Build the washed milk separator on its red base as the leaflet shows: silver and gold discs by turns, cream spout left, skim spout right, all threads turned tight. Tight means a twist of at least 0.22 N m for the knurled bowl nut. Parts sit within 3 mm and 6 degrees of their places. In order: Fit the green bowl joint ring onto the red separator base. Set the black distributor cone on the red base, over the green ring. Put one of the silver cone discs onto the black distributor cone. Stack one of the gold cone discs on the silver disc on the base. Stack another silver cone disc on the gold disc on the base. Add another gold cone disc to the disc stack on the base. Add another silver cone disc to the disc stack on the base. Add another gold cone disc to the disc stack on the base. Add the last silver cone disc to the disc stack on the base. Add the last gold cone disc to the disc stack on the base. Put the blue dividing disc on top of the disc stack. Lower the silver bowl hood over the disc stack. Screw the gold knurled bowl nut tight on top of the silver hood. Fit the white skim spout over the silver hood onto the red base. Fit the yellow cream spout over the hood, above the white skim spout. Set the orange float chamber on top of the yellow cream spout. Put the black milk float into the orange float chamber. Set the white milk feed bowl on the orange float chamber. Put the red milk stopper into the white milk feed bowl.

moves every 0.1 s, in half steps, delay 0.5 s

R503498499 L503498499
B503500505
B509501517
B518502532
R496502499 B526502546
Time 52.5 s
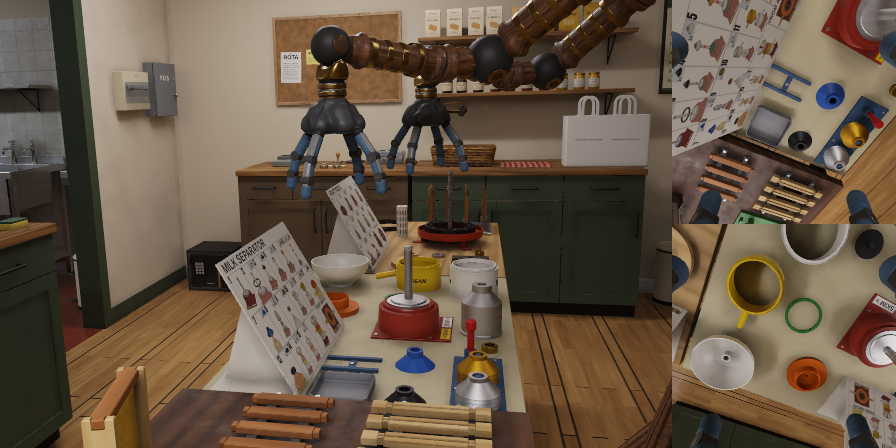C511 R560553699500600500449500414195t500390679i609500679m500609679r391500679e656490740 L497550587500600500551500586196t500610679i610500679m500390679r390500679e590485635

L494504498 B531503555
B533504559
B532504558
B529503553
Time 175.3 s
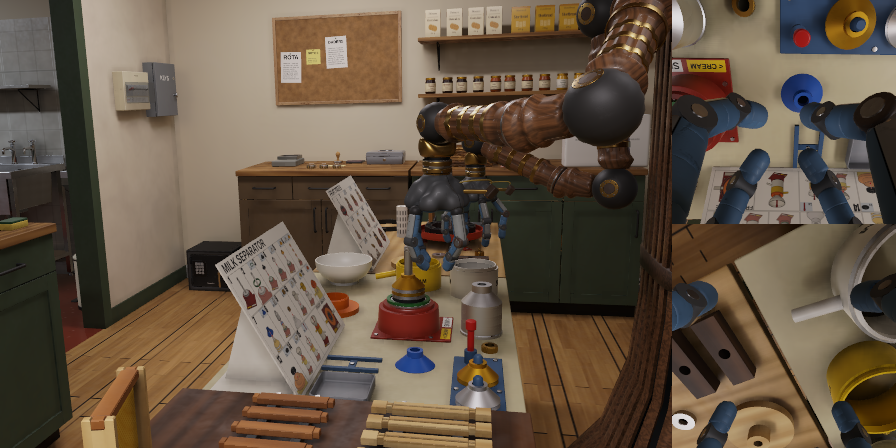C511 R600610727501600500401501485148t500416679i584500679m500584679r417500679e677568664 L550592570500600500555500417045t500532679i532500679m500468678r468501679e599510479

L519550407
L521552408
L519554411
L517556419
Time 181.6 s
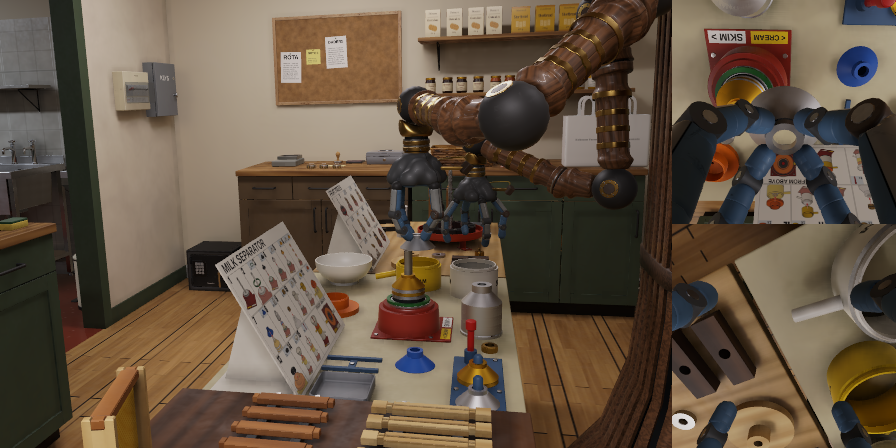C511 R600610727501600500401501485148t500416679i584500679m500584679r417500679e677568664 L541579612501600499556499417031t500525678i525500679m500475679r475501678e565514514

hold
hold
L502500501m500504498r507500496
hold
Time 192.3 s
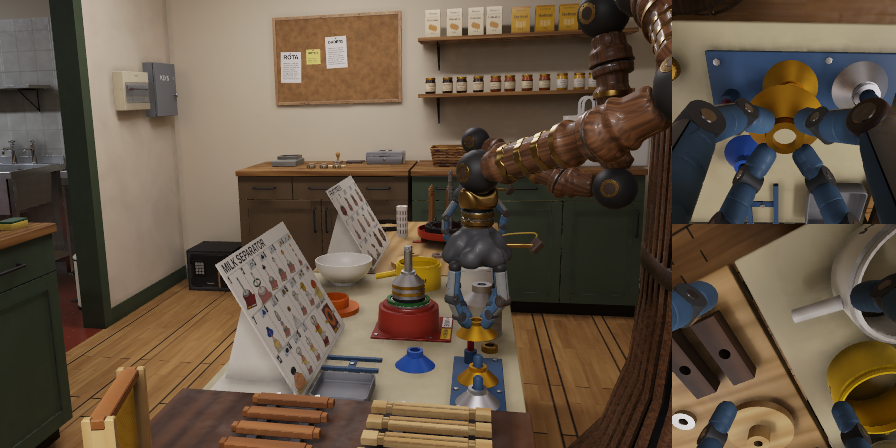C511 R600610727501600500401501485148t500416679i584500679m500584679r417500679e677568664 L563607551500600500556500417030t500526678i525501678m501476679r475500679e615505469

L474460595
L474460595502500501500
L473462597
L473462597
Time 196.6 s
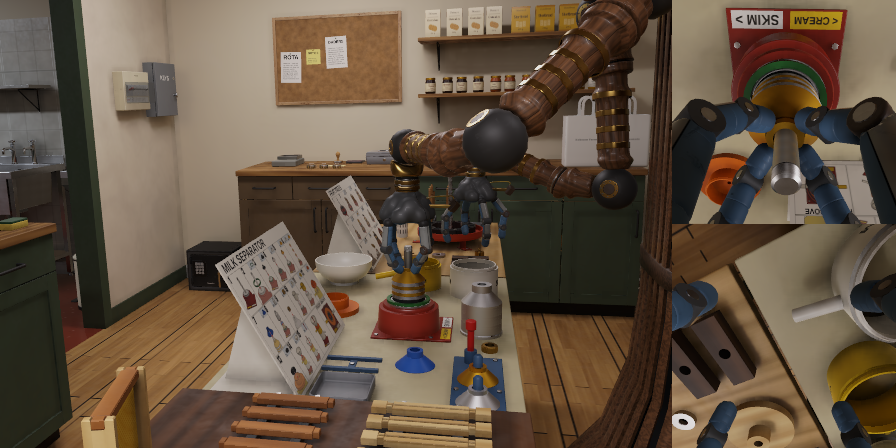C511 R600610727501600500401501485148t500416679i584500679m500584679r417500679e677568664 L539605625500600500556500417031t500527679i526502678m501476678r475501678e567525525

Lr495500500
hold
hold
Li501499500
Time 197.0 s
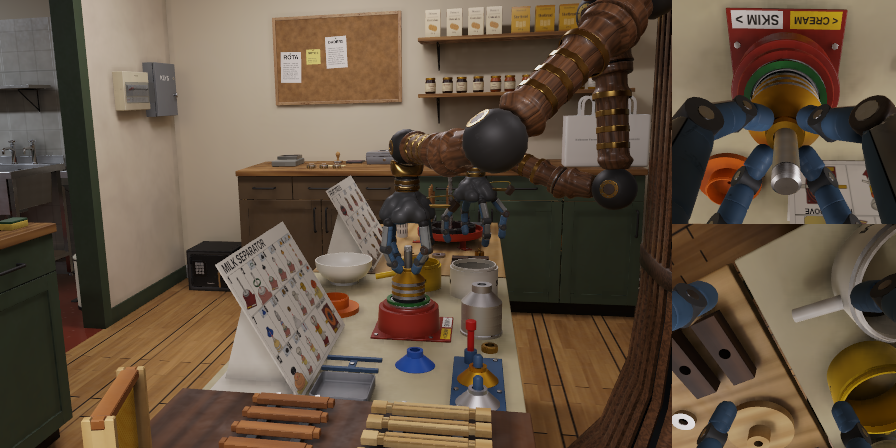C511 R600610727501600500401501485148t500416679i584500679m500584679r417500679e677568664 L539605625500600500556500417035t500529679i528502678m501474678r473501678e567525525

hold
L503486499
L503466499e488482498
L501438498
L501410496
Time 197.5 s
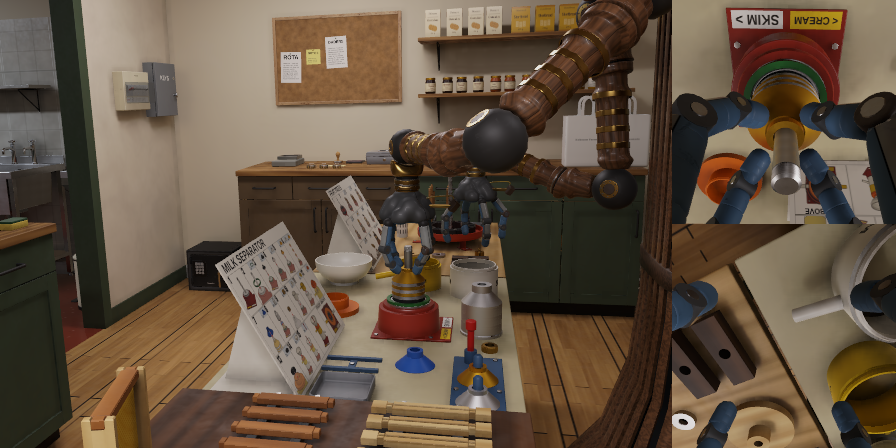C511 R600610727501600500401501485148t500416679i584500679m500584679r417500679e677568664 L539605625500600500556500417045t500533679i532501678m500468678r468501678e567525525

L506400483
L509404463e491462465
L514430439m500499500e508466443
L518464415
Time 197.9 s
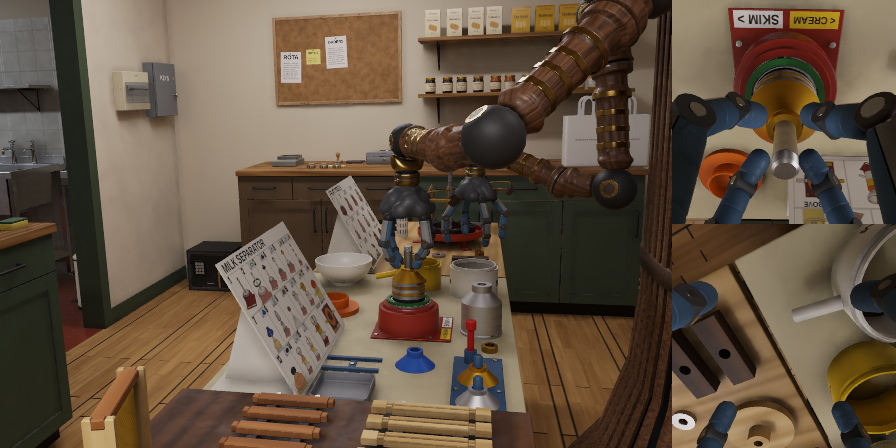C511 R600610727501600500401501485148t500416679i584500679m500584679r417500679e677568664 L539597624500600500556500417045t500533679i533500678m500468678r468501678e565522524

L522500399
L521526397
L521544401e569496421
L520550405
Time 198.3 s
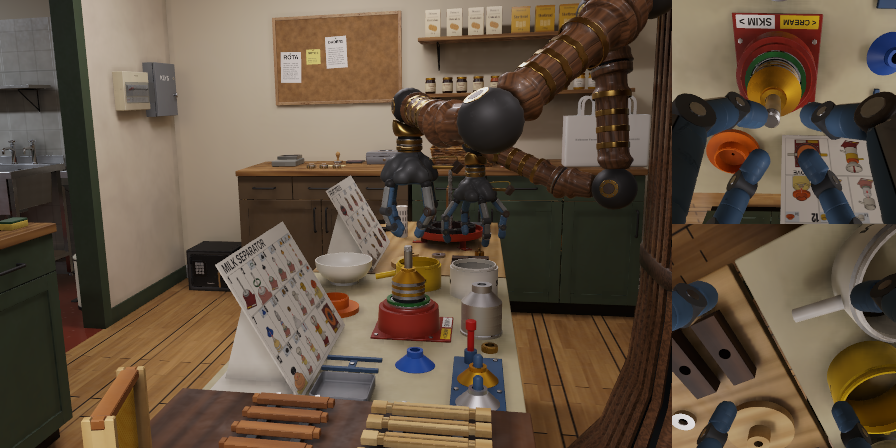C511 R600610727501600500401501485148t500416679i584500679m500584679r417500679e677568664 L540578617499600501556501417046t500533679i533500678m500468678r468501678e564514515

L520550405
L522548406
L522548406
L520548405
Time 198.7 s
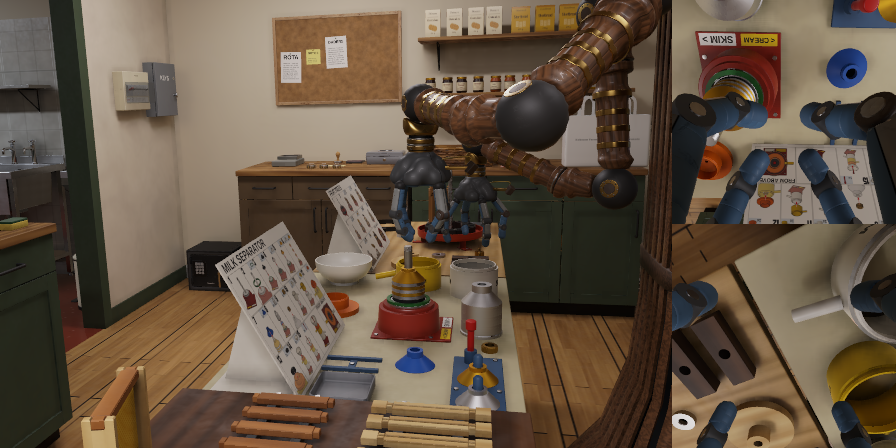C511 R600610727501600500401501485148t500416679i584500679m500584679r417500679e677568664 L544583595500600501556501417046t500533679i533500678m500467678r468501678e579514496

L520548405
L522548406e565478456
L522550406
L520550405
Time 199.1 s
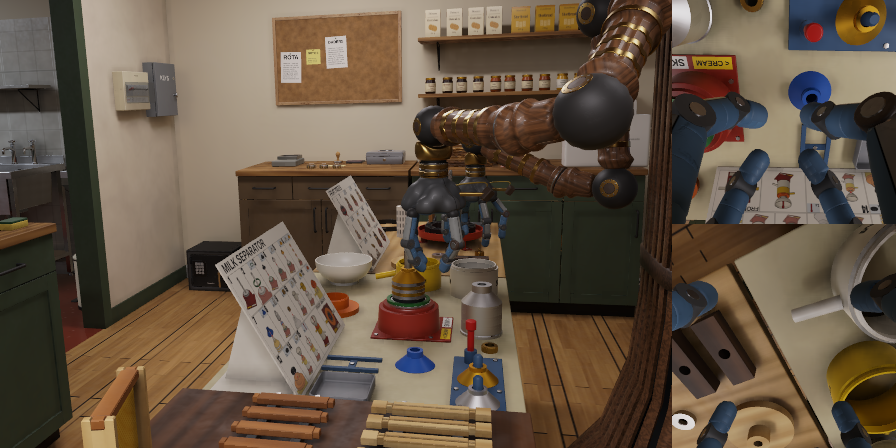C511 R600610727501600500401501485148t500416679i584500679m500584679r417500679e677567664 L549594574500600501556501417046t500533679i533500678m500467678r468501678e596512482

L520548405
L520548405497500501500
L521548408
L519550411
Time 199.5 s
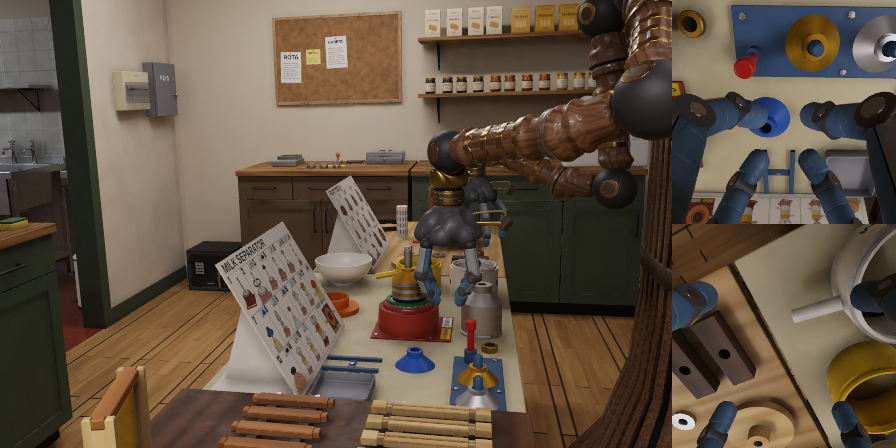C511 R600610727501600500401501485148t500416679i584500679m500584679r417500679e677568664 L553605553500600501556501417046t500533679i533500678m500467678r468501678e612508471

L517558430
L509564457
L507560481
L503544497
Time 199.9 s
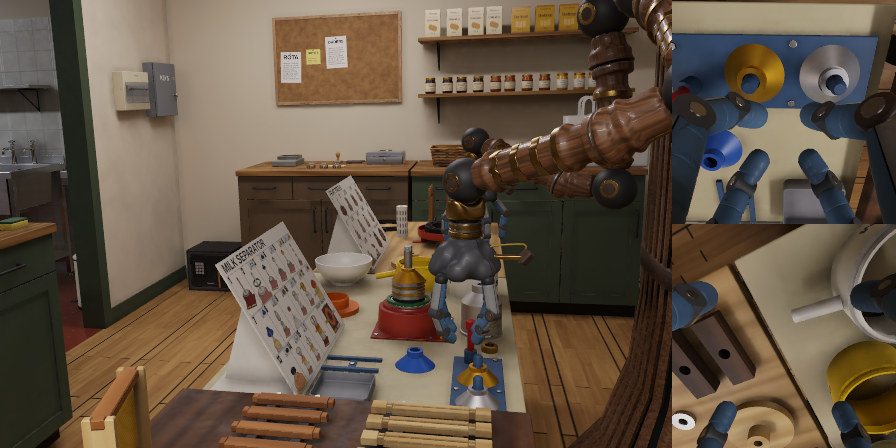C511 R600610727501600500401501485148t500416679i584500679m500584679r417500679e677568664 L557617531500600500555500417046t500533679i533500678m500467678r468501678e626504466

L502524501
hold
L502498501
hold
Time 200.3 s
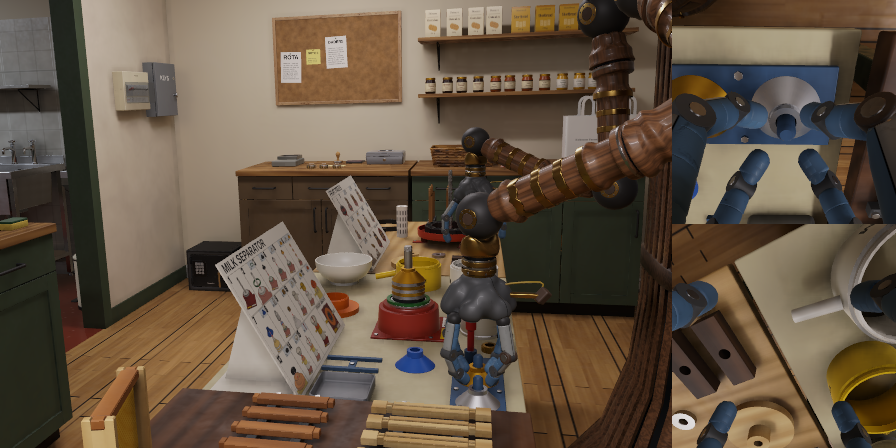C511 R600610727501600500401501485148t500416679i584500679m500584679r417500679e677568664 L559631520500600500555500417046t500533679i533500678m500467678r468501678e630507466

hold
Lt500495500i495500500m500505500r504499500
Li490500500m500510500
Lt500495500i496500500m500504500r504500500
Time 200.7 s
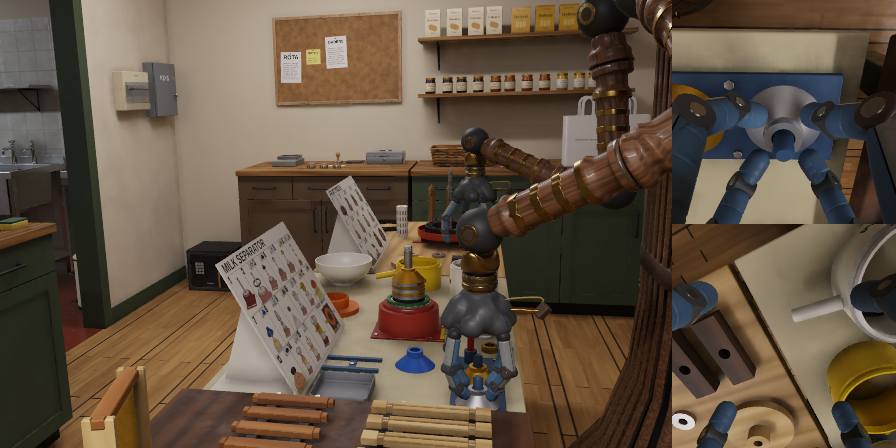C511 R600610727501600500401501485148t500416679i584500679m500584679r417500679e677568664 L559634520500600500555500417046t500533679i533500678m500467678r468501678e630509467

Lt500495500i495500500m500505500r504500500
Lt500495500i497500500m500503500r504500500
Lt500497500r504500500
Lt500498498i497500498m500503498r502500498
Lt500496497i494500496m500507496r505500497
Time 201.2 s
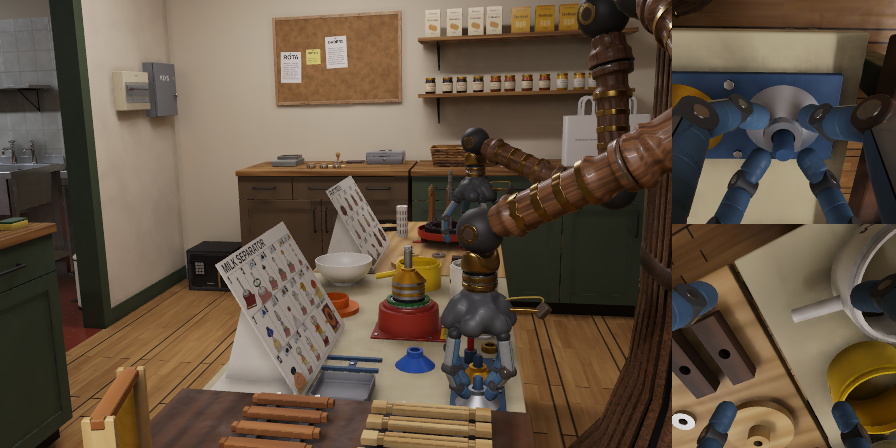C511 R600610727501600500401501485148t500416679i584500679m500584679r417500679e677568664 L559634520500600500556500417039t500529679i529500679m500471679r470500679e630509467

Li495500497m500506497r504500498
Lt500497499i497500499m500504498r503500499
hold
hold
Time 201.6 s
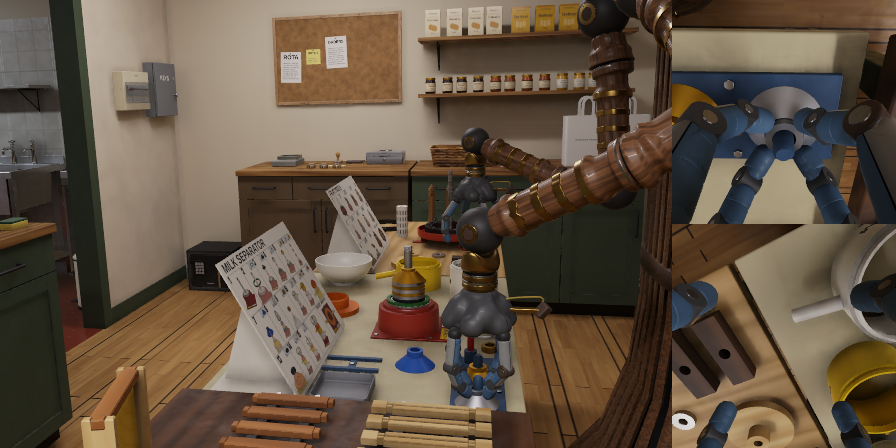C511 R600610727501600500401501485148t500416679i584500679m500584679r417500679e677568664 L559634520500600500556500417031t500525680i525500679m500474679r474500679e630509467

hold
hold
L502496501
hold
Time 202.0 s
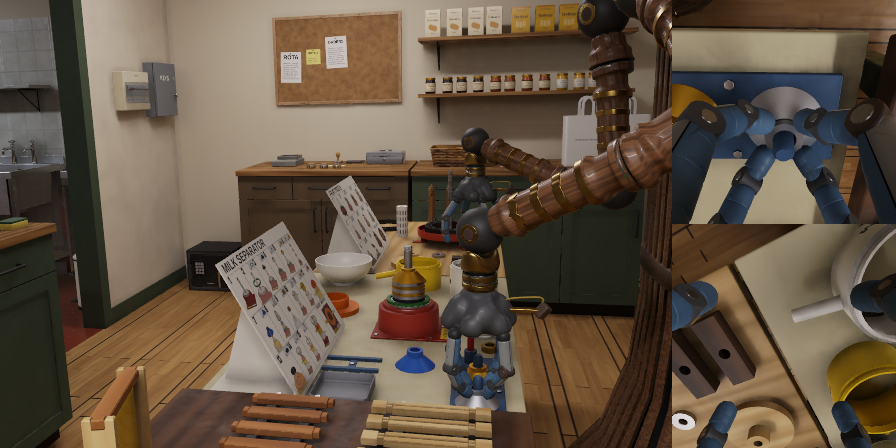C511 R600610727501600500401501485148t500416679i584500679m500584679r417500679e677568664 L559634520500600500556500417031t500525679i525500678m500475678r474500678e630509467

L502492501
L503488503
L503486503
L501484503
L502486501
hold
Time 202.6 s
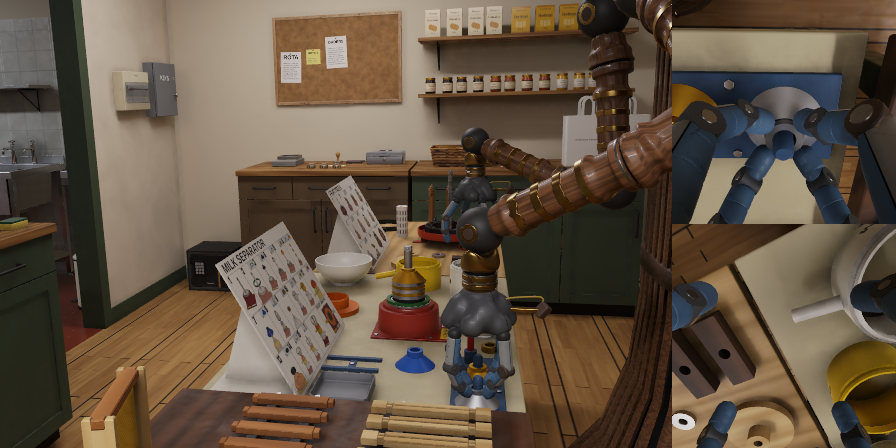C511 R600610727501600500401501485148t500416679i584500679m500584679r417500679e677568664 L559634520500600500556500417031t500525679i525500678m500475678r474500678e630508467

hold
hold
L501476503
L501452503
